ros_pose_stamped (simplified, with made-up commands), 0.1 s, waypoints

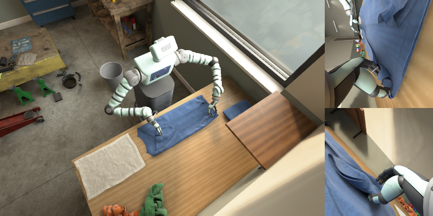R 509 -240 39, 64 0 -77, 77 0 64, 36, tips 13 15 104, 18 63 105, 3 64 105. L 599 253 25, 70 0 -71, 0 100 0, 45, tips 13 -11 105, 18 -68 105, 3 -68 105. Base. Camera 918 -511 1342, -40 28 -88, 53 85 3
right_pose: {position: {x: 0.5087, y: -0.2399, z: 0.0393}, orientation: {x: 0.664, y: 0.664, z: 0.242, w: 0.242}}
right_gripper: {position: 0.0363}
right_thumb: {thumb_x: 0.0130, thumb_y: 0.0148, thumb_z: 0.1044}
right_index: {index_x: 0.0175, index_y: 0.0635, index_z: 0.1052}
right_middle: {middle_x: 0.0033, middle_y: 0.0640, middle_z: 0.1049}
left_pose: {position: {x: 0.5990, y: 0.2529, z: 0.0254}, orientation: {x: -0.002, y: 0.925, z: 0.000, w: 0.381}}
left_gripper: {position: 0.0445}
left_thumb: {thumb_x: 0.0127, thumb_y: -0.0108, thumb_z: 0.1045}
left_index: {index_x: 0.0179, index_y: -0.0681, index_z: 0.1053}
left_middle: {middle_x: 0.0035, middle_y: -0.0677, middle_z: 0.1053}
base: {forward: 0.0000, left: 0.0000, turn_left: 0.000}

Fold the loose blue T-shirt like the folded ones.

right_pose: {position: {x: 0.5035, y: -0.2405, z: 0.0407}, orientation: {x: 0.664, y: 0.665, z: 0.241, w: 0.242}}
right_gripper: {position: 0.0367}
right_thumb: {thumb_x: 0.0128, thumb_y: 0.0143, thumb_z: 0.1043}
right_index: {index_x: 0.0176, index_y: 0.0635, index_z: 0.1049}
right_middle: {middle_x: 0.0036, middle_y: 0.0643, middle_z: 0.1050}
left_pose: {position: {x: 0.5945, y: 0.2531, z: 0.0286}, orientation: {x: -0.002, y: 0.924, z: 0.000, w: 0.381}}
left_gripper: {position: 0.0450}
left_thumb: {thumb_x: 0.0128, thumb_y: -0.0098, thumb_z: 0.1047}
left_index: {index_x: 0.0179, index_y: -0.0682, index_z: 0.1054}
left_middle: {middle_x: 0.0034, middle_y: -0.0681, middle_z: 0.1055}
base: {forward: -0.0005, left: -0.0001, turn_left: 0.000}
